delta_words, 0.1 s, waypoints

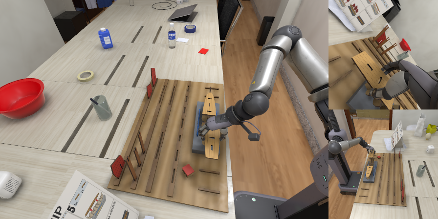R 151 551 369, -1 100 0, -99 -1 15, 49, tips 14 9 105, 20 71 105, 5 71 105, -8 36 47. Base. Camera 711, -4 73 69, 100 5 0

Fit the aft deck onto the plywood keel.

R right 7 down 9 away 48 tipright 1 close 14t500516498i499493500m500492499r500500500 B500500500
